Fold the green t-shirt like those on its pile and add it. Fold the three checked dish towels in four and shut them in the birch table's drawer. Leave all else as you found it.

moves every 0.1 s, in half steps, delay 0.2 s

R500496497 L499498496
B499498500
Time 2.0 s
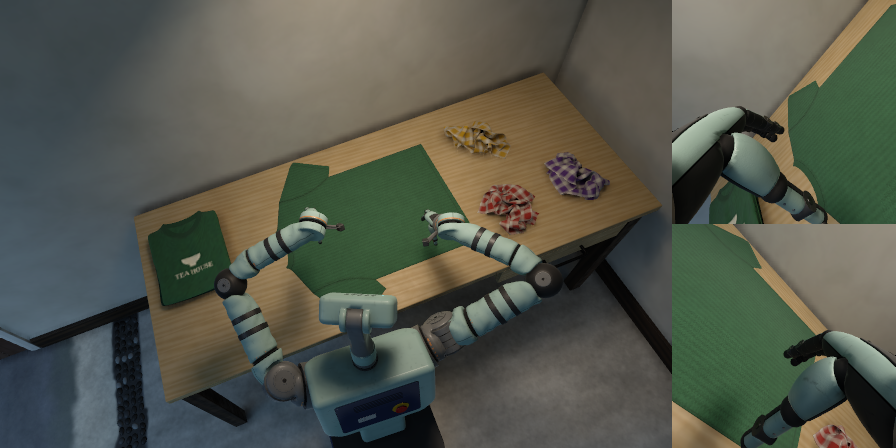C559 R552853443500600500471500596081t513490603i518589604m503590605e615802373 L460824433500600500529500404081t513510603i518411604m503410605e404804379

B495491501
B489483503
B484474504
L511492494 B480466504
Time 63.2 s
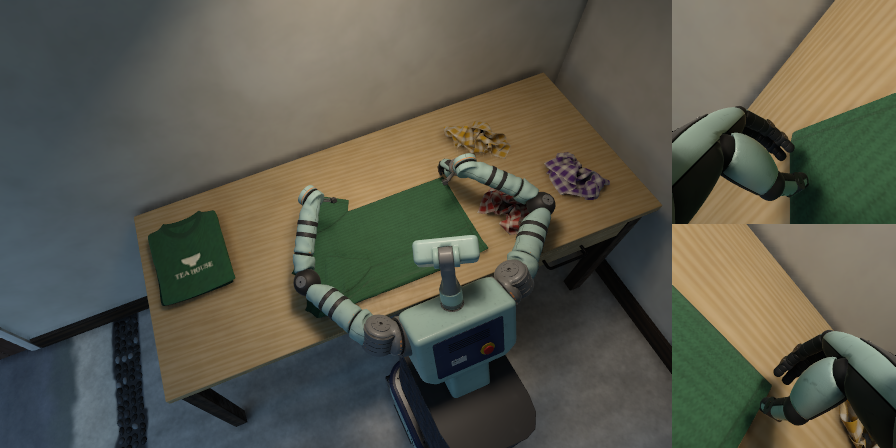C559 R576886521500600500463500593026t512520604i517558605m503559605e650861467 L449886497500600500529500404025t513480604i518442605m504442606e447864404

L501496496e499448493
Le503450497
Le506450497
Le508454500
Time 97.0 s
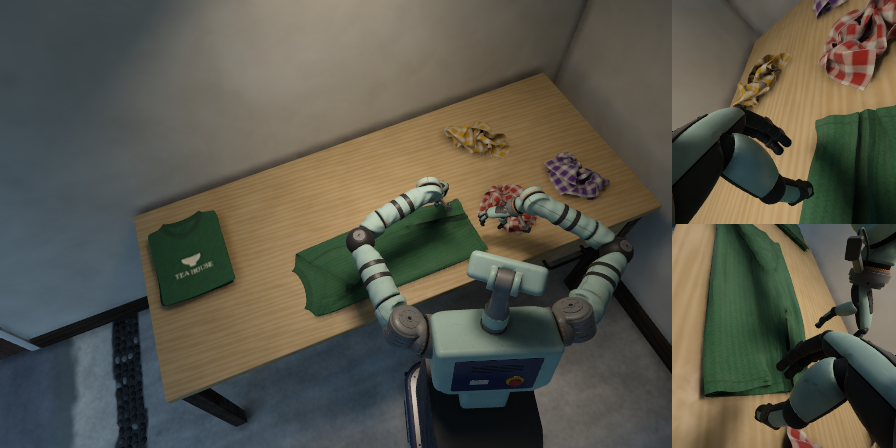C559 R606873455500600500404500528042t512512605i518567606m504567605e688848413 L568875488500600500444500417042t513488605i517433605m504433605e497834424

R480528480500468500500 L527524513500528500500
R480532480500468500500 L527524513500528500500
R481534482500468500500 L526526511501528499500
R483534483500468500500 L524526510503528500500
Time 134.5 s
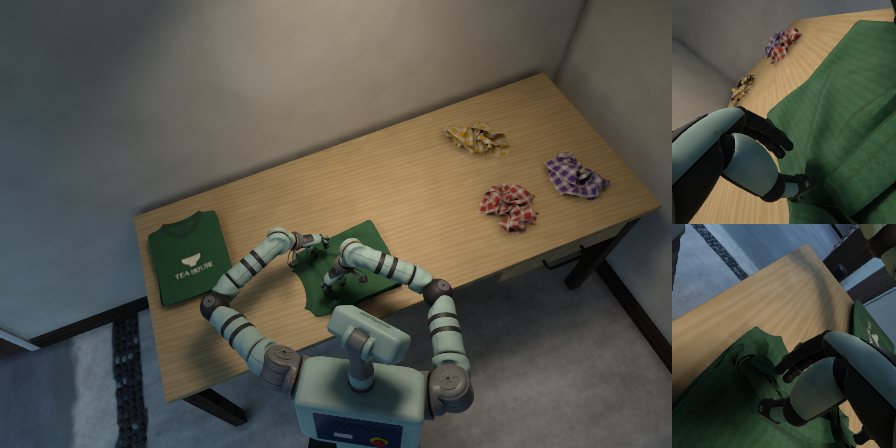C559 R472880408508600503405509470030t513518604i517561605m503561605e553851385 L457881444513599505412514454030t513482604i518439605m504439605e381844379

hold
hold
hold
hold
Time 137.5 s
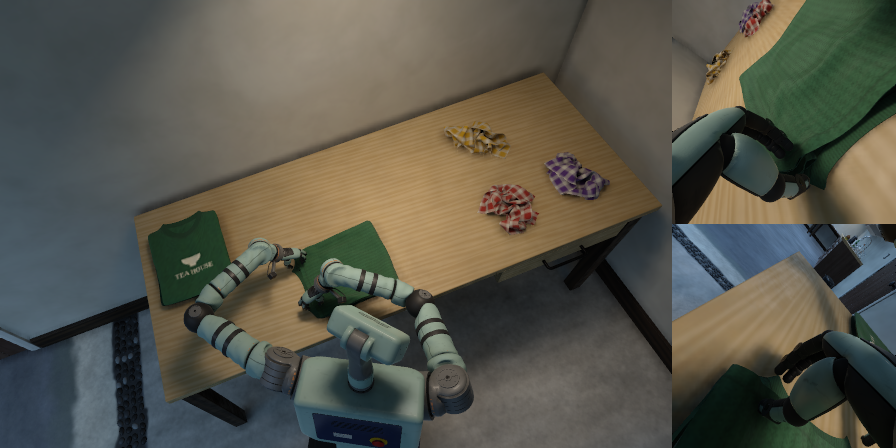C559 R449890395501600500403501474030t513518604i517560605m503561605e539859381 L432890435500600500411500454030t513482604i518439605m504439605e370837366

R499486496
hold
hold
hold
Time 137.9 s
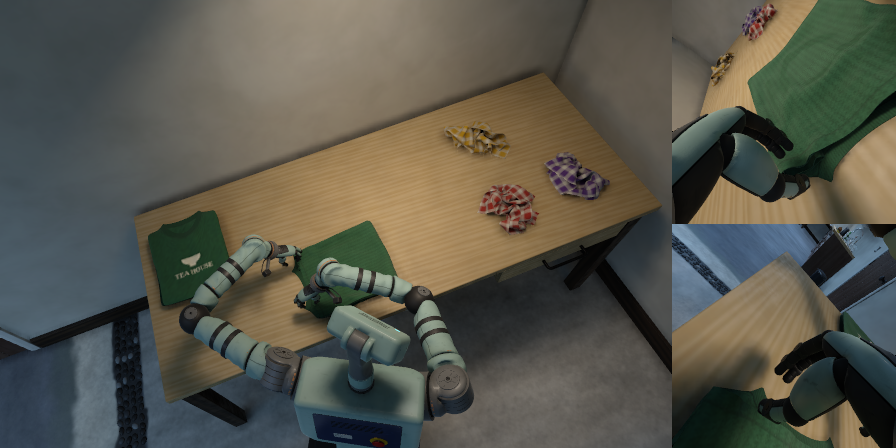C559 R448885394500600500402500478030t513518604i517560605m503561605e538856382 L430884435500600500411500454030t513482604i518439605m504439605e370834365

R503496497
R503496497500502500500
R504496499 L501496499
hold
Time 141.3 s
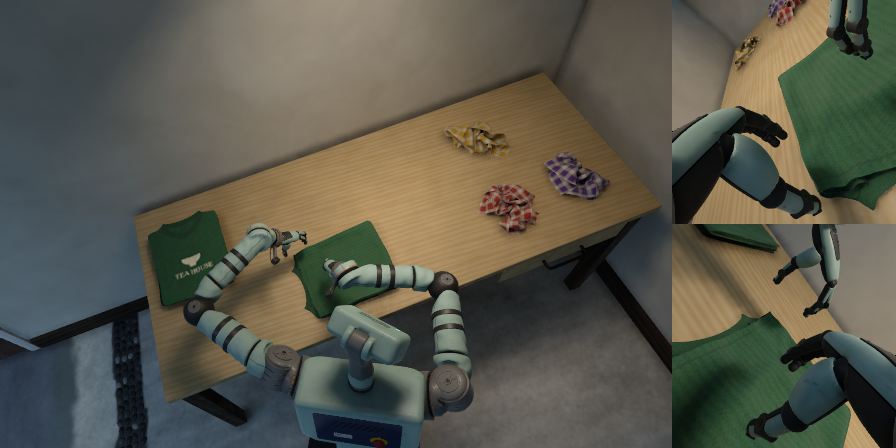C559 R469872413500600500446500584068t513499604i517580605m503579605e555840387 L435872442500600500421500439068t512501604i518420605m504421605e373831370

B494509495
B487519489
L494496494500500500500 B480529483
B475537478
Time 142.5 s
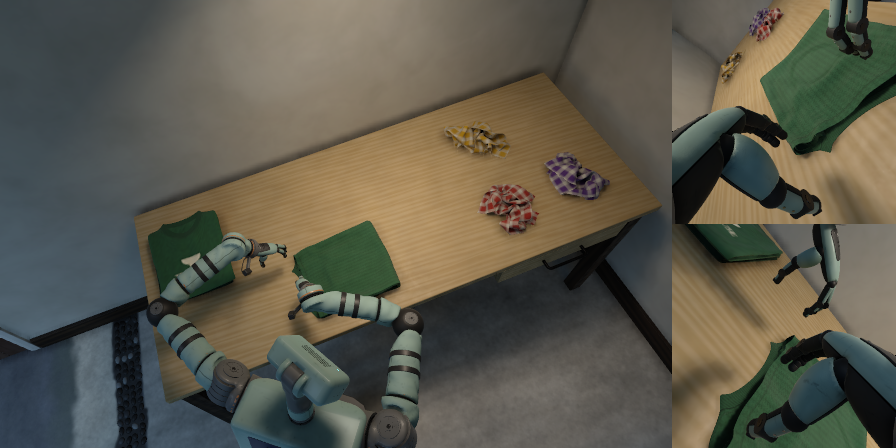C559 R442872395501600500462500592068t513499604i517580605m503579605e521840353 L414872430500600500411500454068t512501604i518420605m504421605e338832370

B479530482
B485521487
B493511493
hold
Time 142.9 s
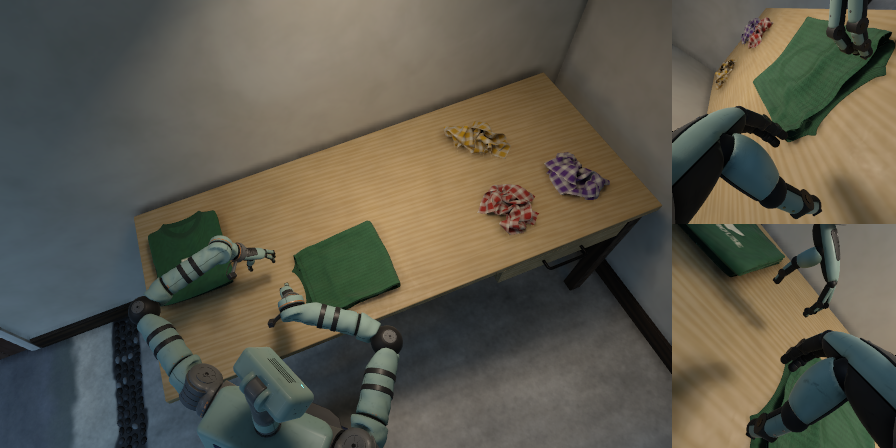C559 R432872390501600500468500595068t513499604i517580605m503579605e509841343 L406872426500600500408500460068t512501604i518420605m504421605e328832372

hold
L503496497
hold
hold
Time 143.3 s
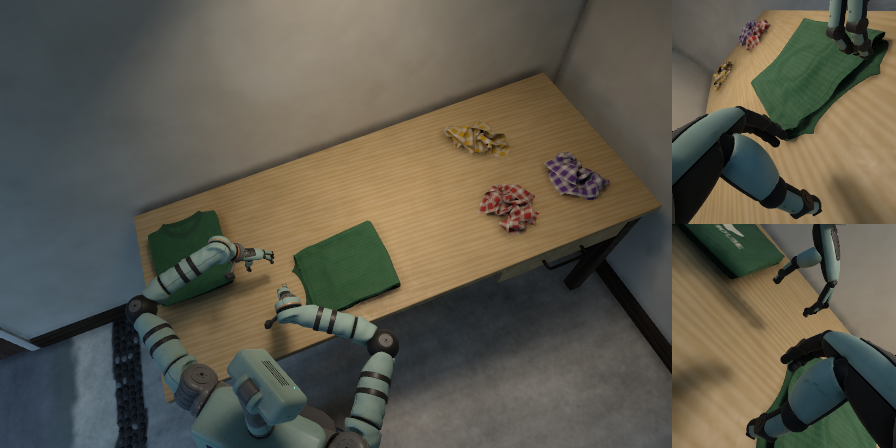C559 R432873390500600500469500595068t513499604i517580605m503579605e509840343 L406873427500600500408500461068t512501604i518420605m504421605e328832372

hold
hold
hold
hold
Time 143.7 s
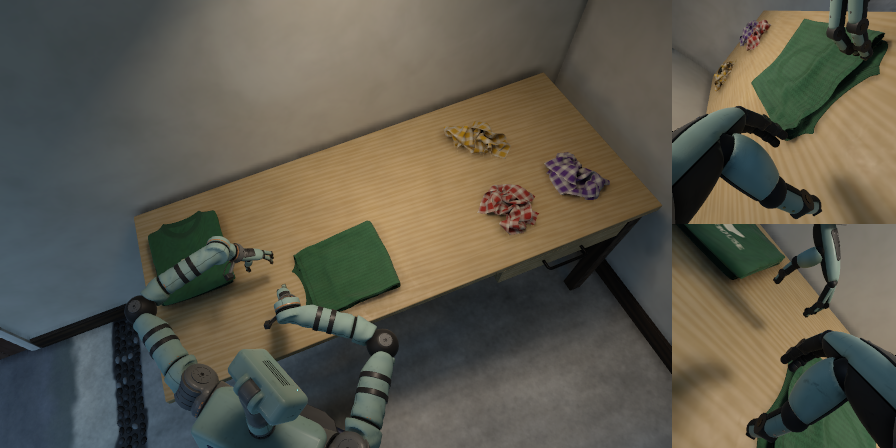C559 R431872390501600500468500595068t513499604i517580605m503579605e508840343 L405872426500600500408500460068t512501604i518420605m504421605e327831372

hold
R510496504500514500500 L514496506
R521496513500528500500 L533496515
R528498517500532500500 L538498518500498500500
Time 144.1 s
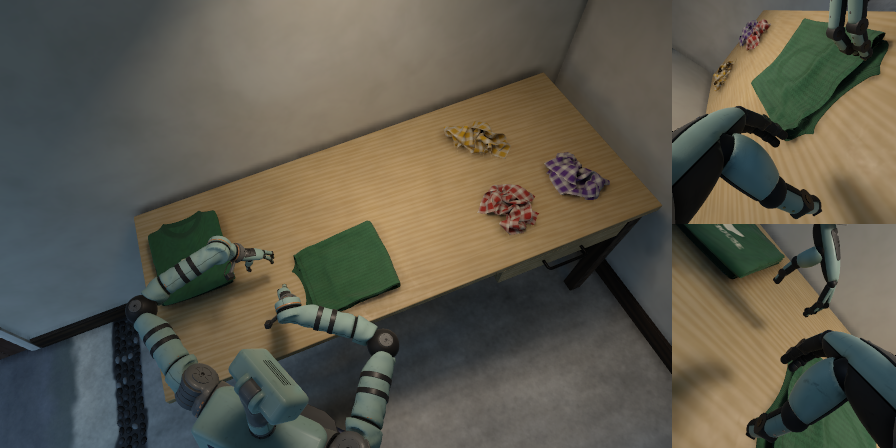C559 R431872390500600500470500595068t513499604i517580605m503579605e508840343 L406872426500600500408500461068t512501604i518420605m504421605e328832373

R527498515501532501500 L535498518
R524498513501532501500 L534496517
R523496511501532499500 L533496515
R524496510501532499500 L533496515
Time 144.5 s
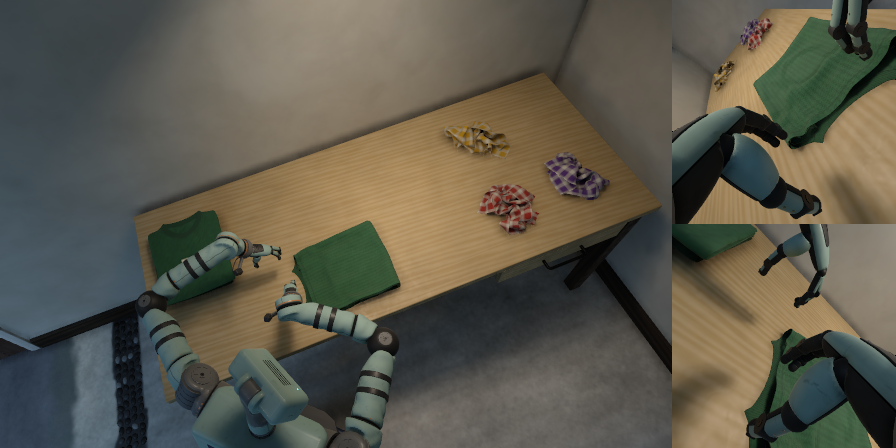C559 R437873394500600500494500600068t513499604i517580605m503579605e508837344 L414873431500600500408500460068t512501604i518420605m504421605e336835378

R524498510500532500500 L531498514500498500500
R523498508500532500500 L531500514
R521498507500532500500 L530498513503498500500
R521498507500534500500 L528498511
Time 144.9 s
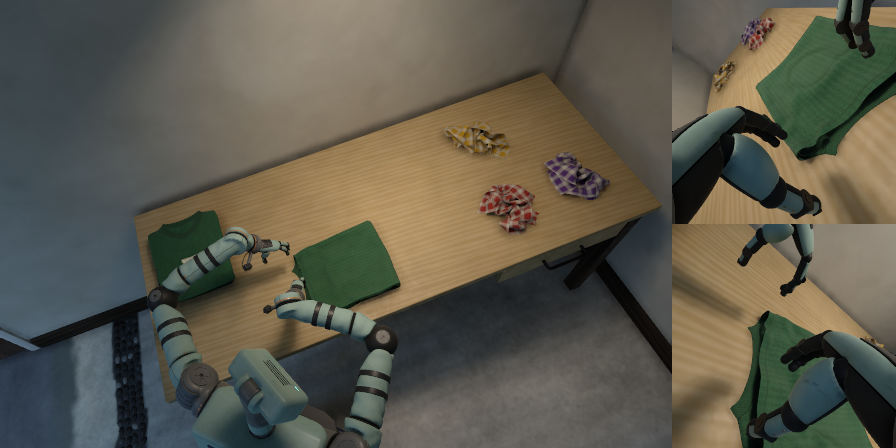C559 R442873397500600500518500598068t513499604i517580605m503579605e507833344 L420873435500600499409500459068t512501604i518420605m504421605e343837383

R521498507500532500500 L528498511
R523500505500532500500 L527498510500498500500
R521500504500532500500 L526500508
R520502503501532499500 L524500507
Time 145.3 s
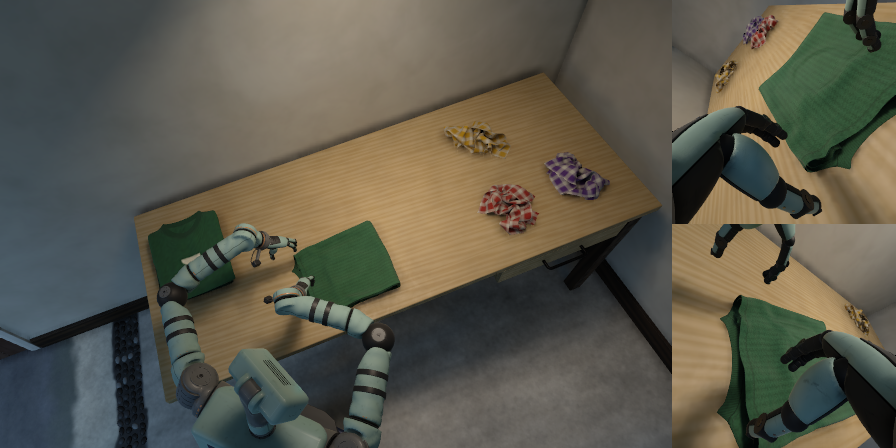C559 R447873399500600500542500591068t513499604i517580605m503579605e504830345 L427873438500600500409500458068t512501604i518420605m504421605e349839385

R518502501501532499500 L524504507
R520508497500532500500 L521508507501502499500
R521512496500532500500 L523512505
R523516494500532500500 L523516505501502501500
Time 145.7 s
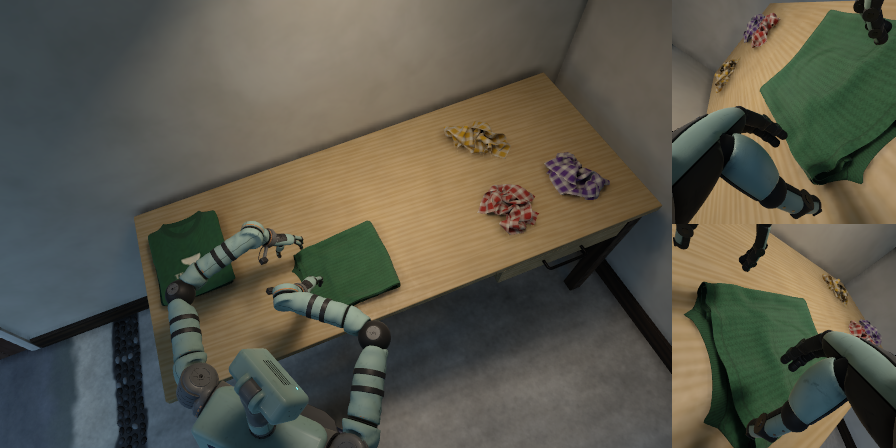C559 R451875400500600500563500578068t513499604i517580605m503579605e501827345 L432875441500600500409500458068t512501604i518420605m504421605e354840387

R523518489500532500500 L520518506501502501500
R523520486500532500500 L520520506
R521524484500532500500 L518524504500502500500
R520526483500532500500 L517526503
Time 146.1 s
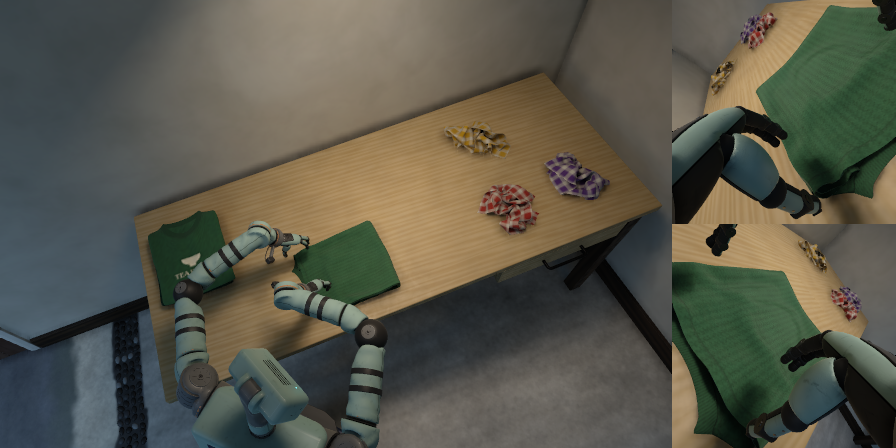C559 R456880399500600500582500557068t513499604i517580605m503579605e500825345 L437880443500600500409500460068t512501604i518420605m504421605e359843389

R520524483500530500500e482468499 L517524503501502499500
R514514489500518500500e479462499 L510512501
hold
hold
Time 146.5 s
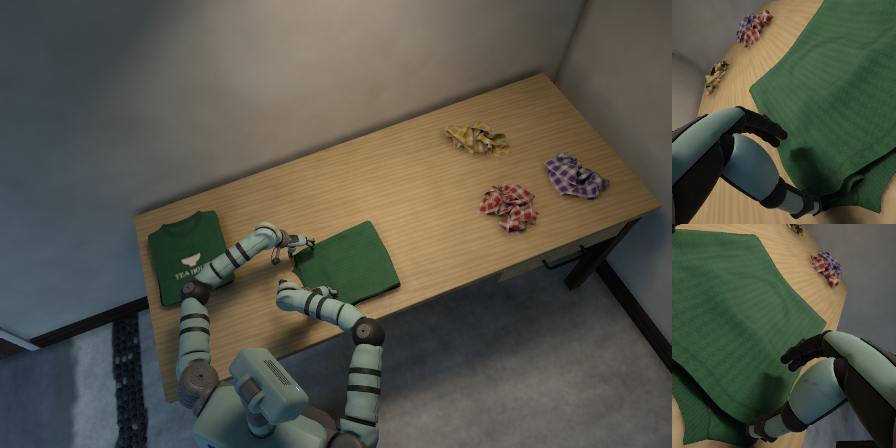C559 R460885396500600501592500540068t513499604i517579605m503579605e497819345 L440885444500600500408500461068t512501604i518420605m504421605e362846389

R501496499500500500500
R501496499 L500498497
R503500497 L501500499
R508514500 L508514500
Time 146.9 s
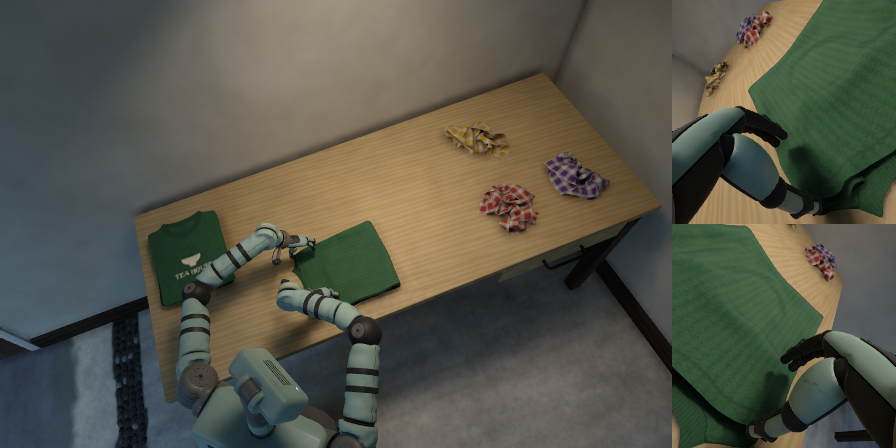C559 R460885396500600500592500539068t513499604i517579605m503579605e496819345 L440885444500600500408500461068t512501604i518420605m504421605e362846389

R514530503500498500500 L516530501
R514532503 L516532501
R511524500500498500500 L511524500
R507518499 L504516499
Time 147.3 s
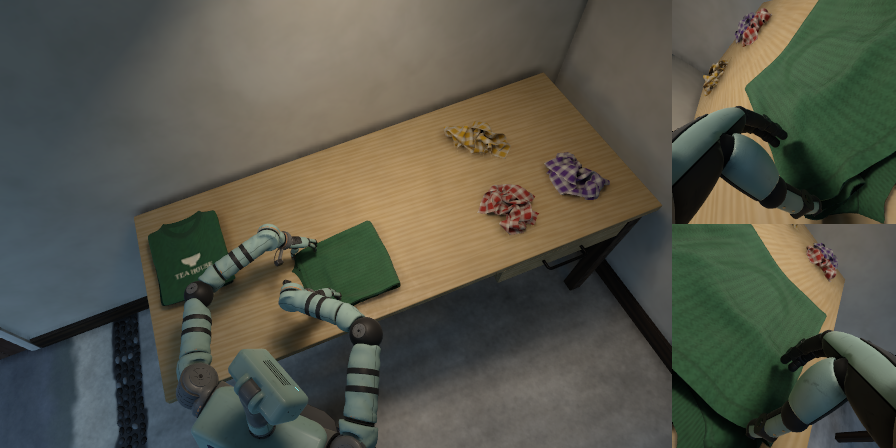C559 R462890397500600500592500540068t513499604i517579605m503579605e498823345 L442890445500600500408500461068t512501604i518420605m504421605e365849389

R503512497 L500510497
R500508497 L500508497
R501508499 L501506496
R501506499 L503504497
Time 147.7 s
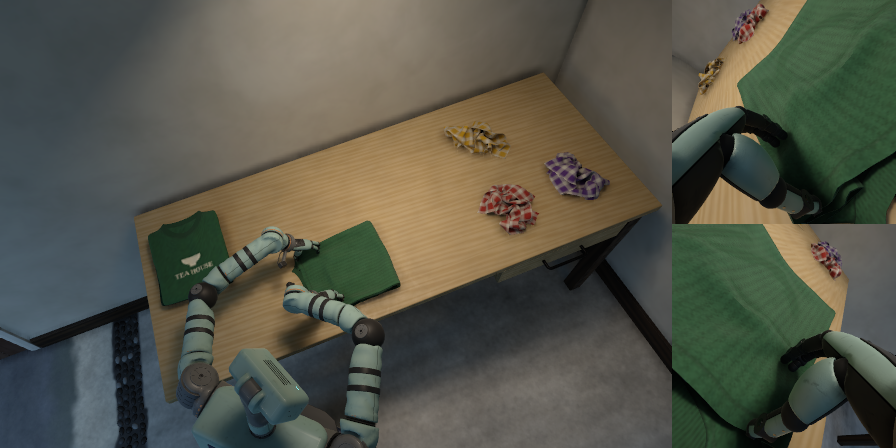C559 R463894397500600500592500540068t513499604i517579605m503579605e498825346 L443894445500600500408500461068t512501604i518420605m504420605e366851389

L501502499
hold
R501500499 Lm499500501
Rm500501501
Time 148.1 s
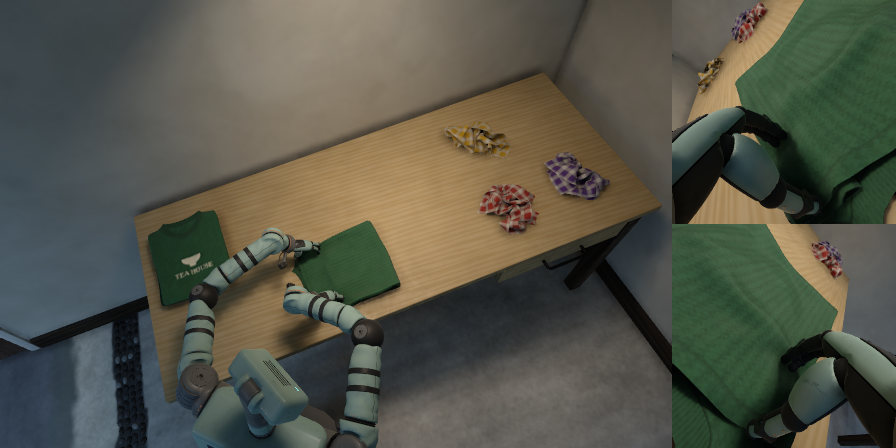C559 R463895397501600500592500540068t513499604i517579605m503579605e498826346 L443895445501600500408501461068t512501604i518420605m504420605e366852389

Ri501500500
Rt500503500i500498500m500497501 Lt500496500i500503500m500503500
R504502499t500506500i500496500m500495500 L503502497t500494500i500505500m500505500
R506504500i500495500 L506504500t500494500i500505500
R504504499t500506500i500495500m500495500 L506504500t500494500i500505500m500505500
R504504499t500506500i500495500m500495500 L504504499t500494500i500506500m500505500
R506504500i500495500m500495500 L504504499t500494500m500505500
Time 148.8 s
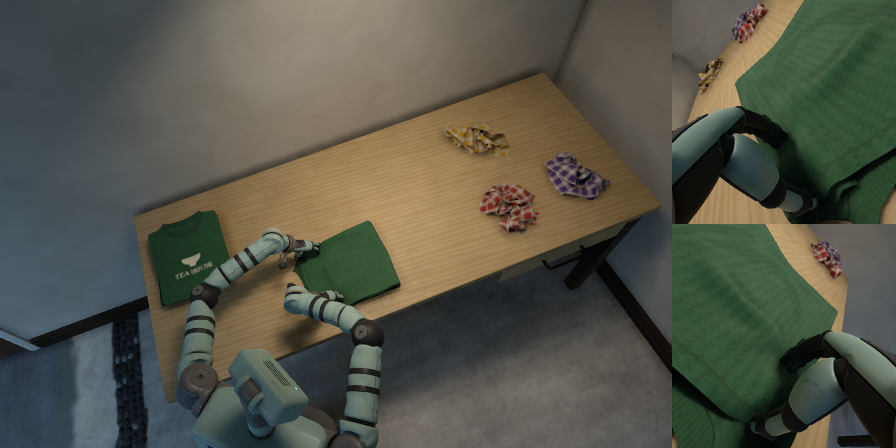C559 R464896398501600500592499540060t513503604i518576605m503575605e498826346 L444896445501600501408501461060t512497604i517424605m503424605e367852389

R506502500t500505500i500495500m500495500 L506502500t500495500i500506500m500505500
R504502499t500505500i500495500m500495501 L506502500t500495500i500506500m500505500
R504504499t500505500i500494500m500495501 L506502500t500495500i500506500m500505501
R506504500t500505500 Lt500495500i500505500m500504501
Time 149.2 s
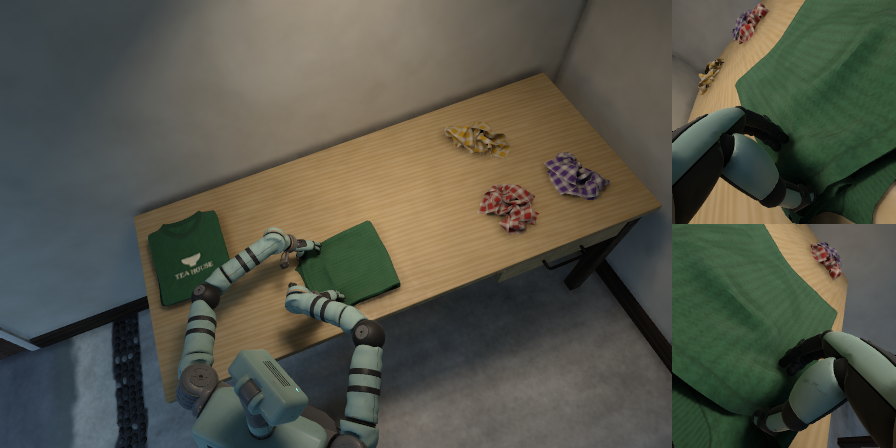C559 R465896398501600500592499540051t513508604i518572605m503571605e499827346 L445896446501600501408501461051t512492604i517428605m503428604e369852389

Ri500495500m500495500 L503504500i500505500m500505500
R503504500t500504500i500495500m500495500 L504504501t500496500i500505500m500505500
R506504500t500504500i500495500m500495500 L506504500t500496500i500505500
R506504500t500504500i500495500 L506504500t500495500i500505500m500504500
